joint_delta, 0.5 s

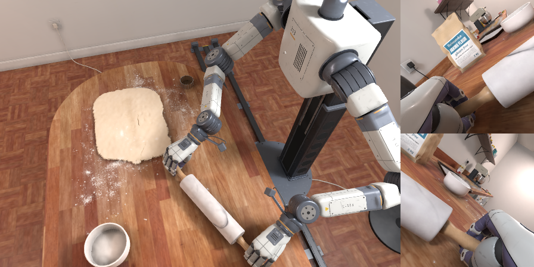R joints 55 -3 -76 70 -1 -50 64, 638 198 14, 40 19 -90, 81 37 44, 0, tips 16 42 121, 21 53 125, 5 46 121, -12 50 119, -29 50 108. L joints -32 56 20 112 8 -39 59, 476 548 14, 40 19 -89, -81 -38 -45, 0, tips 16 -42 121, 21 -54 125, 5 -47 122, -12 -52 120, -28 -50 110. Torso joints 747. Camera 674 707 949, -15 -56 -81, -96 27 -1

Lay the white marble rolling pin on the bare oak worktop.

R501499499498504499497524t499482503i499511500m498520503r500515502l502518500 L500503499502504495500524t499517503i499490500m500482503r500490501l501482500
